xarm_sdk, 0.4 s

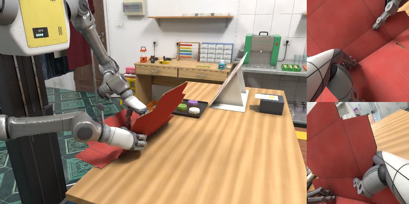R 548 -32 910, 1 89 -46, 98 -10 -18, 0, tips 19 52 128, 25 68 134, 6 64 132, -11 69 131. L 472 109 867, 3 0 -100, -99 12 -3, 103, tips 9 6 133, 25 -111 135, 5 -115 135, -11 -113 131. Base. Camera 943 -759 1366, -38 85 -35, 91 41 -1
right.set_servo_cartesian([548.3, -31.7, 909.9, -158.9, -60.8, 65.8])
right.set_gripper_position(0)
right.move_thumb(19.4, 52.4, 127.6)
right.move_index(24.5, 68.4, 134.0)
right.move_middle(6.2, 63.8, 132.0)
right.move_ring(-11.4, 69.0, 131.3)
left.set_servo_cartesian([472.0, 108.5, 867.3, -178.0, 0.1, -96.9])
left.set_gripper_position(844)
left.move_thumb(9.4, 6.2, 133.0)
left.move_index(24.6, -111.0, 135.3)
left.move_middle(4.8, -114.9, 135.0)
left.move_ring(-11.4, -113.3, 131.3)
base.move(0.0, 0.0, 0.0)

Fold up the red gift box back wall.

right.set_servo_cartesian([552.1, -30.6, 907.7, -159.4, -60.6, 65.8])
right.move_thumb(19.9, 69.8, 119.6)
right.move_index(22.4, 50.5, 128.0)
right.move_middle(6.2, 60.0, 131.2)
right.move_ring(-11.4, 65.3, 131.3)
left.set_servo_cartesian([471.8, 108.0, 865.3, -178.2, 0.0, -97.0])
left.set_gripper_position(834)
left.move_thumb(9.7, 6.1, 133.2)
left.move_index(24.9, -112.5, 134.8)
left.move_middle(7.3, -112.4, 135.7)
left.move_ring(-11.4, -113.2, 131.3)
base.move(0.1, 0.0, 0.0)
